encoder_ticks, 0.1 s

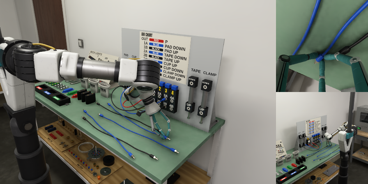R joints 86 48 -122 104 56 -79 62, 571 -389 14, 15 -47 -87, 99 14 9, 14, tips 0 -18 199, 9 8 198, -9 6 200. Torso joints 495. Base. Camera -223 -933 668, 67 63 -38, 69 -72 1
3027,2599,660,3236,2680,1148,2754,14,0,-18,199,9,8,198,-9,6,200,495,0,0,2048

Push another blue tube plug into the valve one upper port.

3024,2598,659,3232,2680,1151,2753,8,0,-12,198,5,2,197,-2,1,197,495,0,0,2048
